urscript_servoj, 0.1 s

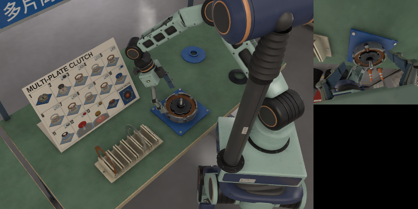R joints -37 56 36 88 -33 80 4, 268 349 76, -14 -49 -86, 98 -20 -5, 138. Torso joints 349. Base. Camera -616 339 1130, 63 4 -78, 7 -100 0
servoj([-0.6413, 0.9721, 0.6212, 1.5287, -0.5687, 1.3905, 0.0745])
rq_move(0)
set_torso([0.349])
set_base([0.000, 0.000, 0.0000])

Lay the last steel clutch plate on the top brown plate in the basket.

servoj([-0.5541, 0.9046, 0.7134, 1.6161, -0.5261, 1.3192, -0.0082])
